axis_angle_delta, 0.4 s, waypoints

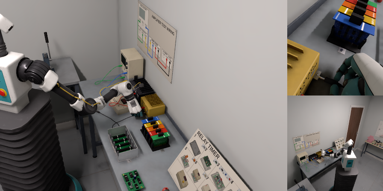R 390 -614 22, 34 -16 -93, -77 -61 -18, 1, tips 18 36 106, 18 59 107, 6 45 65, -10 42 58, -22 41 53. Base. Camera -991 -1008 1207, 79 21 -58, 28 -96 3

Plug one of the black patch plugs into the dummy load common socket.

position: 0.3 -0.4 0.2; rotation: -0.67 0.35 -0.66 0.4; gripper: 0.0; thumb: 0.0 0.2 -0.1; index: 0.0 -0.2 -0.1; middle: 0.0 0.0 0.0; ring: 0.0 0.0 0.0; little: 0.1 -0.1 0.0
base: 0.0 0.0 0.0
